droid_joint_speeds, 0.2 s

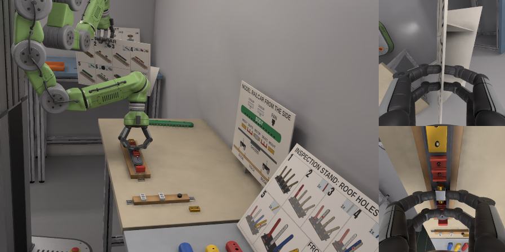R joints -26 -5 19 90 111 138 134, 427 -107 48, 6 -28 -96, 97 25 -1, 15, tips 18 -17 131, 18 14 131, -18 8 128, -18 -8 128. L joints 78 -22 88 68 116 153 -64, 175 623 328, 8 33 -94, 21 92 34, 0, tips 18 6 130, 18 -8 129, -18 -8 129, -18 6 130. Torso joints 832. Base. Camera 568 -1585 681, 3 94 -33, 100 0 9

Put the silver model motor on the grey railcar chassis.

[0.00, 0.00, 0.00, 0.00, 0.00, 0.00, 0.00, 0.85, 0.000, -0.008, 0.000, 0.000, 0.012, 0.000, 0.000, 0.006, 0.000, 0.000, -0.009, -0.003, 0.00, 0.00, 0.00, 0.00, 0.00, 0.00, 0.00, 1.00, 0.000, 0.000, 0.000, 0.000, 0.000, 0.000, 0.000, 0.000, 0.000, 0.000, 0.000, 0.000, 0.000, 0.000, 0.000, 0.00]
